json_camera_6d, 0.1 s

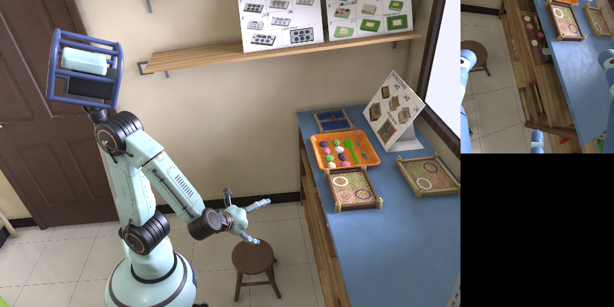R 73 218 1196, 58 7 81, 78 24 -58, 142, tips 0 -82 147, 71 41 147, -71 41 147. Base. Camera 1181, -14 -80 -58
{"arm": {"position": [0.073, 0.218, 1.196], "rotation": [0.240, -0.967, -0.083, 0.781, 0.243, -0.576], "gripper": 0.142, "thumb": [0.000, -0.082, 0.147], "index": [0.071, 0.041, 0.147], "middle": [-0.071, 0.041, 0.147]}, "base": [0.000, 0.000, 0.000]}

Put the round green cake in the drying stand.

{"arm": {"position": [0.074, 0.218, 1.196], "rotation": [0.241, -0.967, -0.083, 0.781, 0.244, -0.574], "gripper": 0.142, "thumb": [0.000, -0.082, 0.147], "index": [0.071, 0.041, 0.147], "middle": [-0.071, 0.041, 0.147]}, "base": [0.057, -0.016, 0.061]}
